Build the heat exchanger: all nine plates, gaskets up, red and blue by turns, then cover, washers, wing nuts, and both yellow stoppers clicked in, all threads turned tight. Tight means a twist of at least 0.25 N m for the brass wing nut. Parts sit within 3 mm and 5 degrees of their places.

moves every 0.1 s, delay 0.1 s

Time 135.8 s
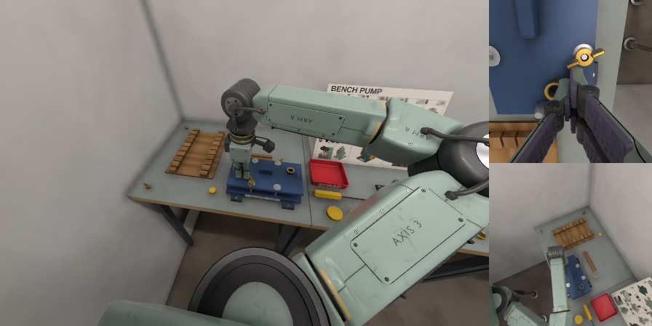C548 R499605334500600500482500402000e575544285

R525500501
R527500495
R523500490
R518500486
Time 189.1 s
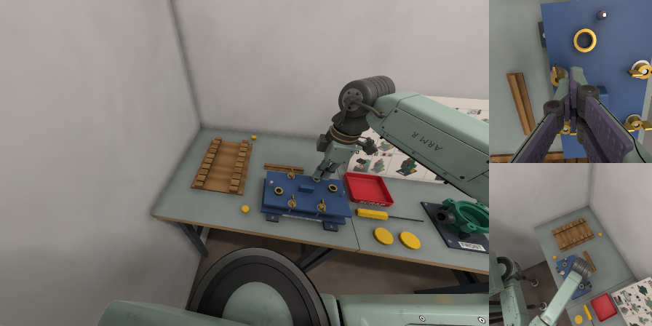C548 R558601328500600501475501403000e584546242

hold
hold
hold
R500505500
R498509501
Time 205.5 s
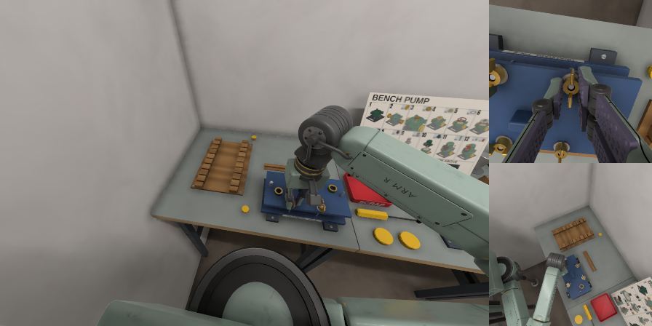C548 R534607310500600500400500506015e588557239

R500500500500528500500
R500500500500528500500e494483492
R500500500500527500500
R500500500500527500500
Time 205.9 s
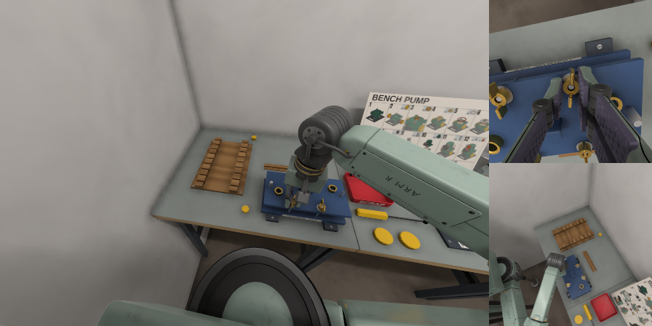C548 R534607310500600500408500540015e586552237

R500500500500527500500e496490496
R500500500500527500500e501501499
R500500500500528500500
R500500500500528500500e498494497
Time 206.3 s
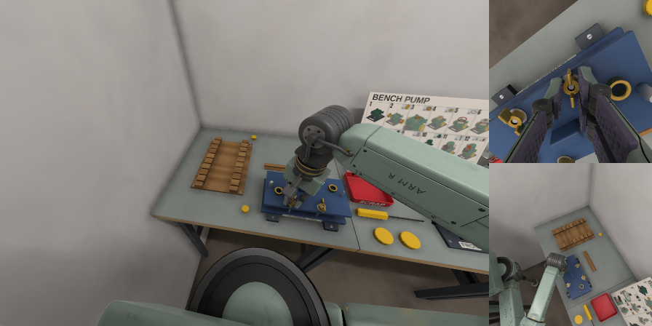C548 R534607310500600500436500576015e584548235

R500500500500528500500e501502500
R500500500500528500500e501503501
R500500500500528500500e500500500
R500500500500526500500e502504501
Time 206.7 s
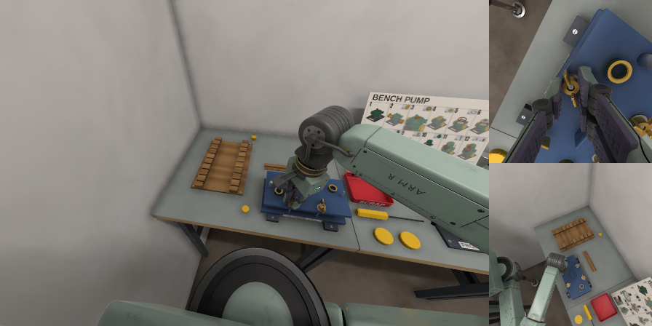C548 R534607310500600500471500596015e585548235

R500500500500521500500e502504501
R500500500500514500500
R500500500500511500500
R500500499500511500500
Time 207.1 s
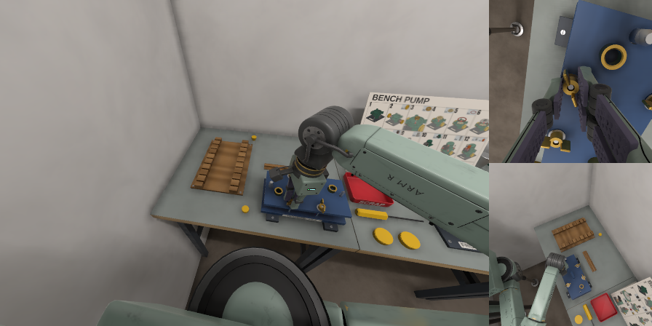C548 R534607310500600500496500600015e585549235

R500500499500511500500
R500500499500511500500
R500500499500511500500e498498500
R500500499500511500500e500503502
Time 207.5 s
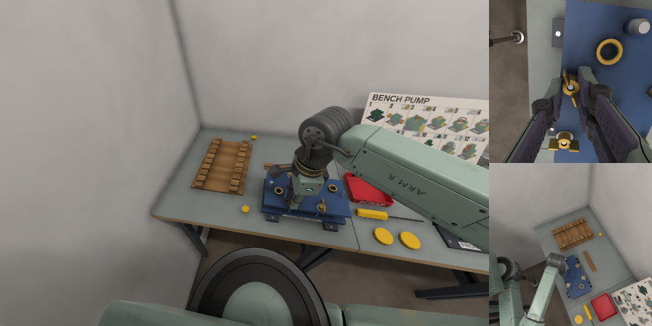C548 R534607310500600500509500600016e584548234

R500500499500511500500e502506503
R500500500500496500500e499497499
hold
hold
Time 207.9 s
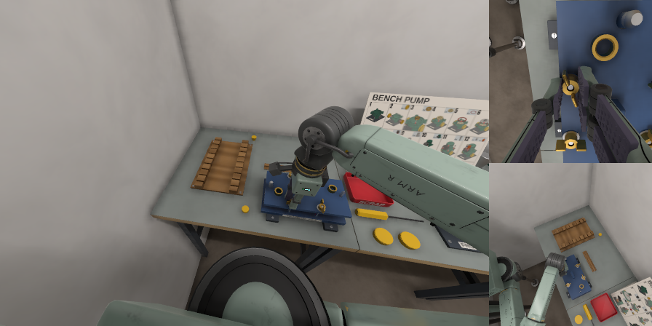C548 R534607310500600500513500599016e584548235

hold
hold
R500500500500500500511
hold
hold
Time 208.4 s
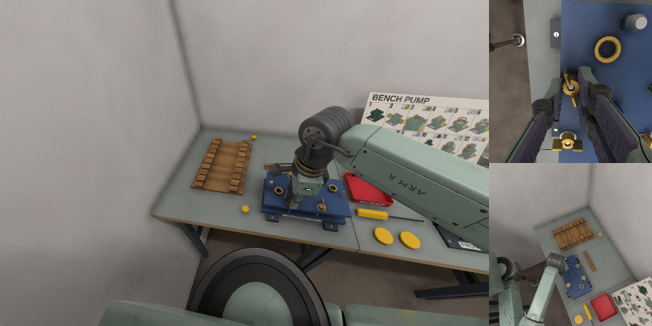C548 R534607310500600500512500599017e584547234

hold
hold
hold
R500496500
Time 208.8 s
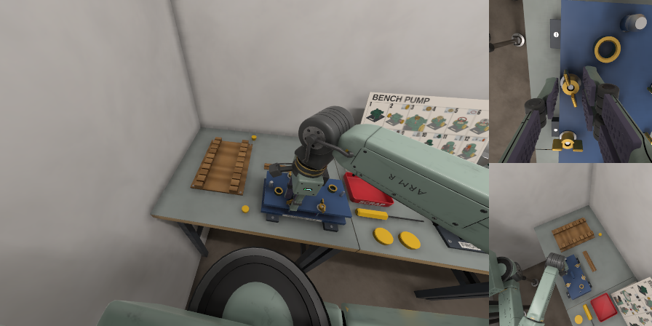C548 R534607310500600500512500599026e584547234

R500488500
R501483500500497500500
R504483500500491500500
R509488498500480500500
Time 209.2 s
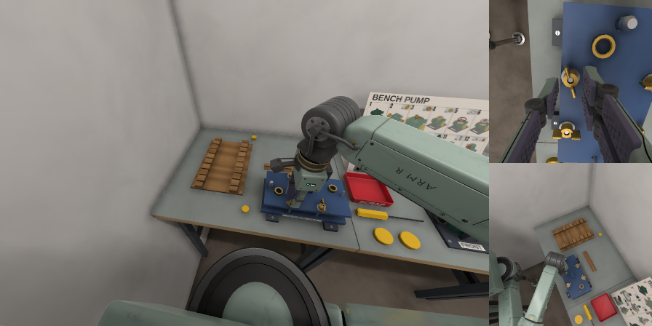C548 R534602310500600501509500600026e584546234

R516494498500467500500
R520499497500457500500
R523500496499450500500e505522493
R524500496500447499500e497502484
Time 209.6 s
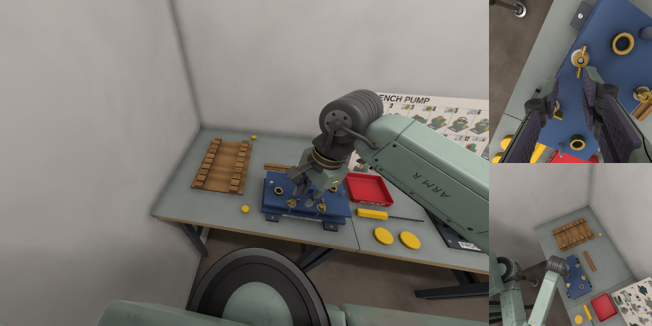C548 R542599308499600500449499586026e587558232

R524499496500446499500e496497482
R522500497500450499500e493489482
R520500498500457500500e494493486
R514504497500468500500e499506493
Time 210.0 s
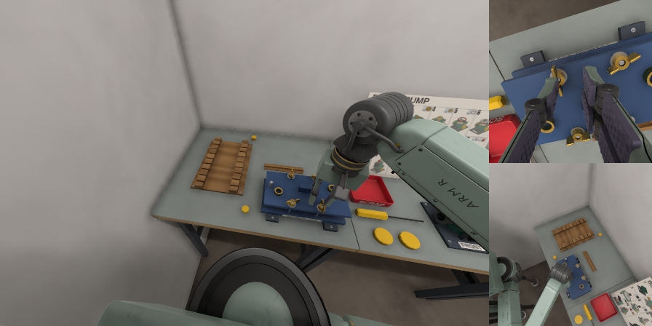C548 R551600307500600500407500537026e585556226

R509512498500480499500
R504518500500491499500
R501517500500497500500
R500513500500499500473
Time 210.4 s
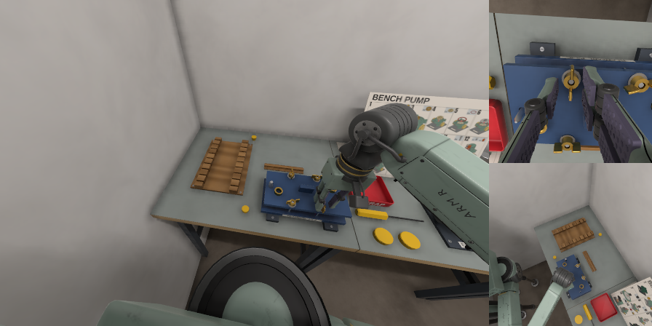C548 R555606306500600500401500511026e586562223

hold
hold
hold
hold
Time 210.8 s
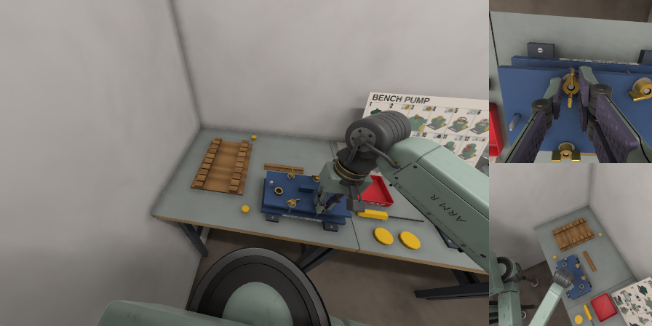C548 R555607306500600500401500511016e586562223

hold
hold
hold
hold
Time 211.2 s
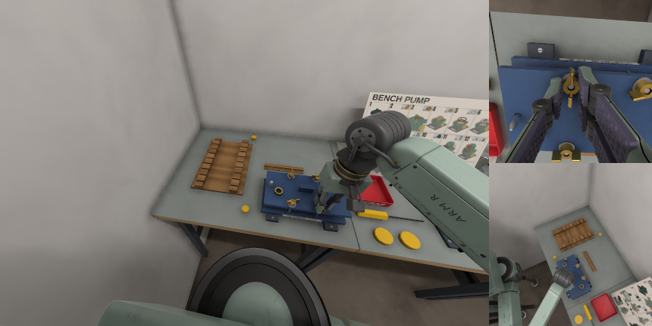C548 R555607306500600500401500511015e586562223

hold
R500500500500512500500
R500500500500523500500
R500500499500527500500
R500500499500527500500
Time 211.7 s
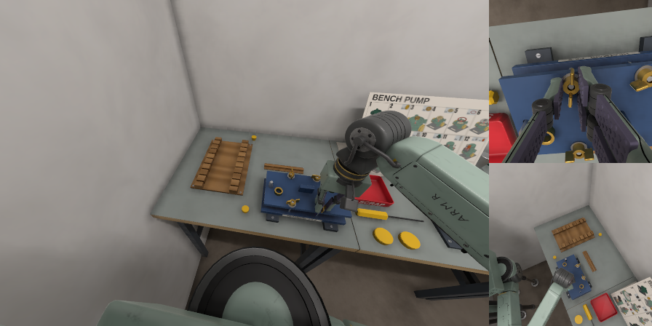C548 R555607306500600500407500537015e585559222

R500500499500528500500e494484496
R500500500500528500500
R500500500500527500500
R499500499500527500500
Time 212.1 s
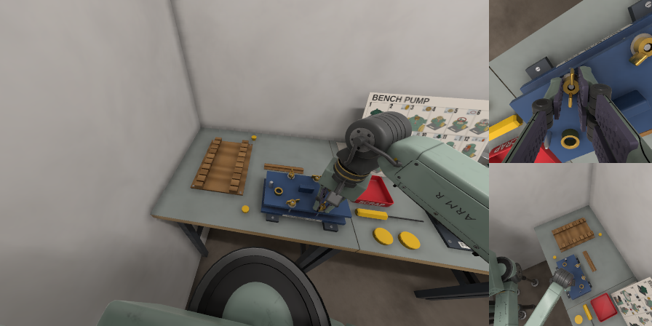C548 R555607306500600500430500572015e583553221

R499500499500527500500
R499500500500527500500
R499500500500528500500
R499500500500528500500e500500500
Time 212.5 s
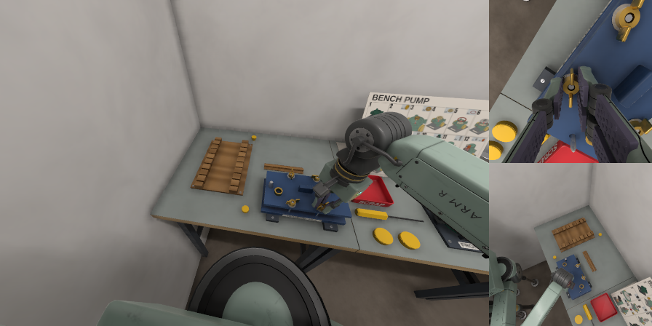C548 R554607306500600500460500591015e581549220

R500500500500527500500
R500500500500528500500e498496500
R500500500500528500500e501503500
R500500499500527500500e502506500
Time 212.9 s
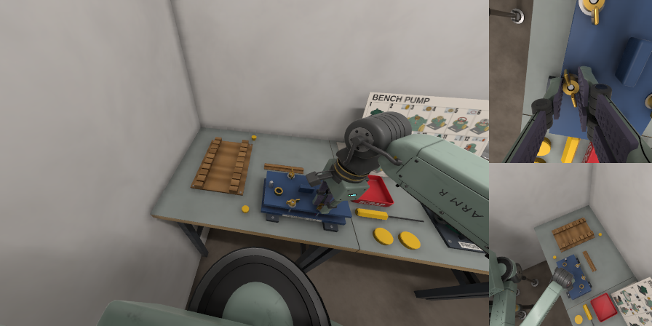C548 R554607306500600500500500600016e580548220

R500500499500528500500
R499500499500528500500e499497499
R499500500500522500500e502503501
R499500500500514500500e503506502
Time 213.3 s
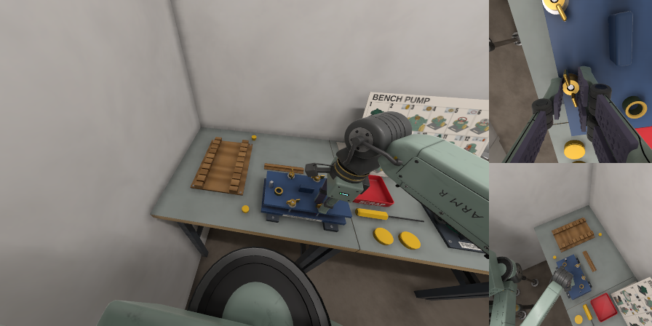C548 R554607306500600500539500592016e581549220

R500500499500511501500
R500500500500499500500
hold
hold
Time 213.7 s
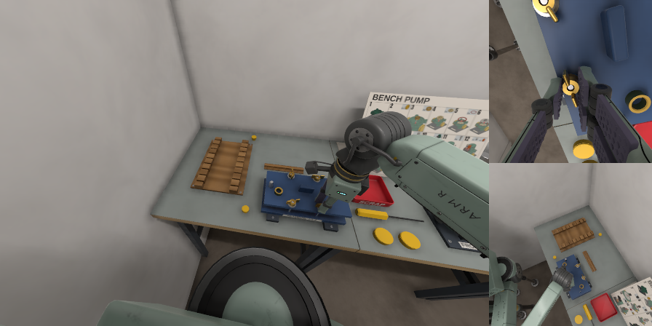C548 R554607306500600500542500591016e582550220

hold
hold
R500500500500500500511
hold
hold
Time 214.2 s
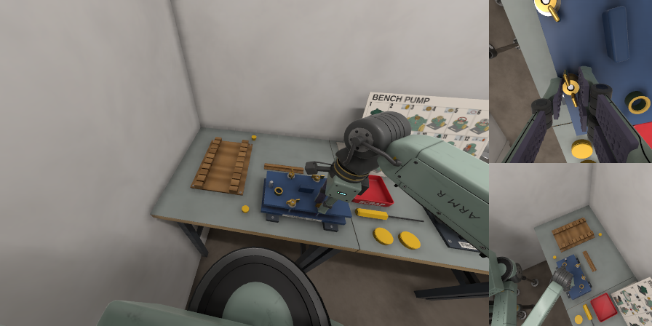C548 R554607306500600500541500591019e582550220

hold
R500499500
R500494500
R500487500
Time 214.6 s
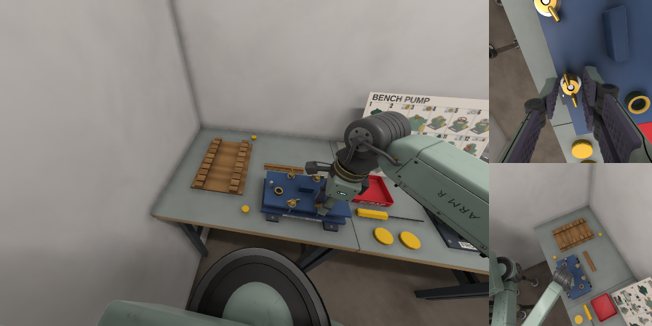C548 R554607306500600500541500591027e582550220

R498483502500497500500
R497483505500491500500
R494489512500480500500e505499517
R490496519500468500500e509505528
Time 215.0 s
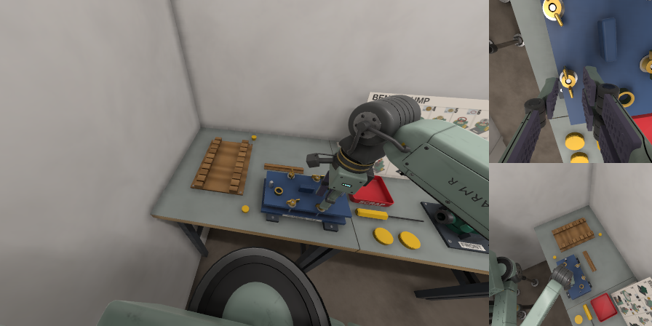C548 R553600309500600501527499596027e582549224

R487499524499458500500
R485500527499453500500
R484500529500450500500
R485500529500450500500e507513542
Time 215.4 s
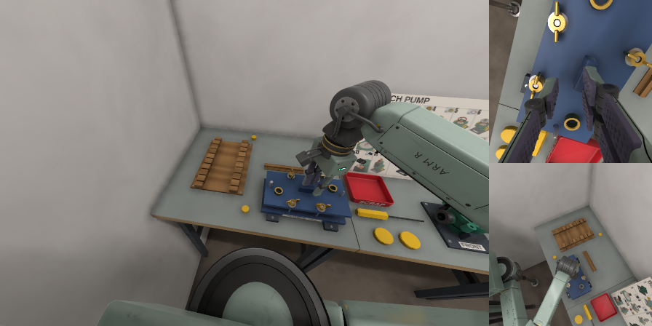C548 R547599320500600500460500591027e587555242

R485500528500451500500e500498535
R484500528500451500500e499498534
R486500525500456500500e499505534
R489501521501464500500e500509527
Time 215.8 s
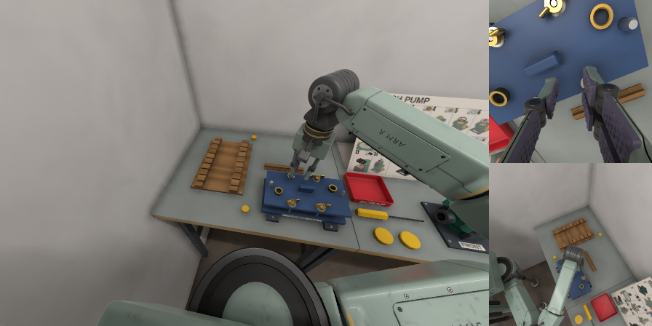C548 R540599332500600499410501543027e587556258

R493507513501475500500e499503514
R496515506500488500500e499495501
R499518502500496500500e499496498
R500516501500499500473e501501497
